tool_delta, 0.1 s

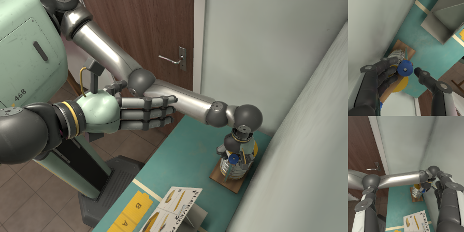R -89 341 297, 62 45 65, 76 -12 -64, 126, tips 0 -75 145, 23 74 147, 0 74 147, -23 74 147. L 166 707 318, 1 100 -1, -100 1 9, 39, tips 0 27 145, 23 -25 147, 0 -29 147, -23 -25 146. Base. Camera 988, -5 81 58, 100 6 0

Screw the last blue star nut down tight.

R500500500500500500500 L500501500500500460497t500499500i500501500m500501500r500499501 B500500500
